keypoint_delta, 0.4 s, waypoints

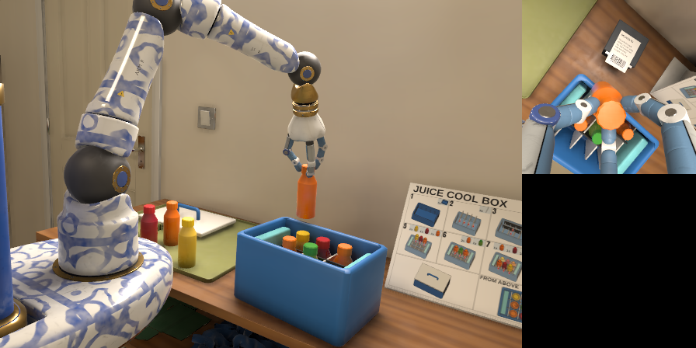R 130 183 1003, 15 93 32, 91 0 -42, 28, tips 0 -20 146, 20 12 146, -19 11 146. Base. Camera 493, 1 20 98, 100 -6 0

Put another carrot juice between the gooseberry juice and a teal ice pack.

R554506353507506479480506492t500525486i469481478m533483477 B500500500
